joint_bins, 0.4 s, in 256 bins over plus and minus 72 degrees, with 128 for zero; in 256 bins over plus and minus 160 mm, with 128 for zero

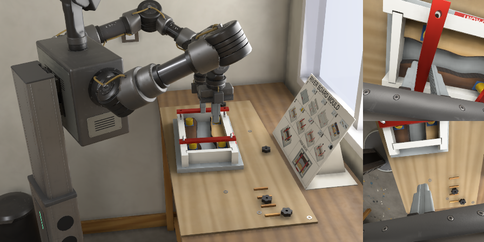R joints 131 43 -121 133 -70 21 -74, 405 -290 1136, 0 0 -100, 93 -36 0, 0. L joints 105 -2 -121 79 -61 21 -36, 563 31 1005, 0 0 -100, -48 -88 0, 24. Torso joints 812. Base. Camera -464 -1540 1904, 45 77 -45, 85 -52 -4

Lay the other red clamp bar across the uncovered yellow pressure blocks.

128 128 128 128 128 128 128 1 126 128 127 127 129 127 128 1 128 128 128 128
